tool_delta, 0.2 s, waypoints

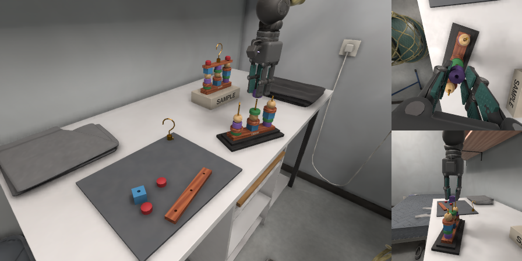R 212 237 662, 1 100 0, -44 1 90, 29. Camera 1204, 1 52 86, 100 -1 0

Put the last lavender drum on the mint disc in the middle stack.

R501500509500500500489
